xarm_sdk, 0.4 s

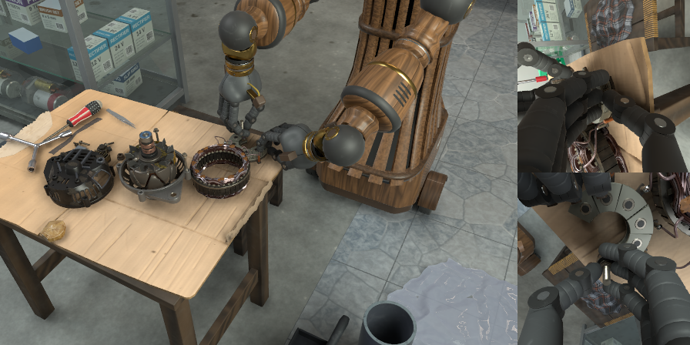R 491 -197 543, 0 0 -100, 88 -48 0, 8, tips 0 -11 144, 23 5 144, 0 15 147, -23 5 144. L 513 -111 526, -29 -79 -54, 20 50 -84, 0, tips 0 7 144, 23 -4 146, 0 -7 147, -23 -8 147. Camera 1271 288 1242, -64 -37 -68, -48 88 -2
right.set_servo_cartesian([491.4, -196.5, 542.6, -179.8, 0.1, 61.4])
right.set_gripper_position(55)
right.move_thumb(0.0, -10.7, 144.2)
right.move_index(23.0, 4.5, 144.5)
right.move_middle(0.0, 15.1, 146.7)
right.move_ring(-23.0, 4.7, 144.5)
left.set_servo_cartesian([513.3, -111.2, 525.8, -122.9, 0.7, 159.0])
left.set_gripper_position(0)
left.move_thumb(0.0, 7.4, 144.1)
left.move_index(23.0, -3.9, 146.2)
left.move_middle(0.0, -7.2, 147.0)
left.move_ring(-23.0, -7.6, 147.3)

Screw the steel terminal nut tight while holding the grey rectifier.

right.set_servo_cartesian([493.0, -196.7, 543.1, -180.0, -0.3, 15.2])
right.set_gripper_position(0)
right.move_thumb(0.0, -4.6, 142.0)
right.move_index(23.0, 4.5, 144.4)
right.move_middle(0.0, 8.4, 144.5)
right.move_ring(-23.0, 4.6, 144.4)
left.set_servo_cartesian([512.5, -111.4, 524.4, -123.0, 0.5, 159.0])
left.move_thumb(0.0, 5.4, 144.1)
left.move_index(23.0, -3.7, 146.2)
left.move_middle(0.0, -3.5, 146.3)
left.move_ring(-23.0, -4.1, 145.9)
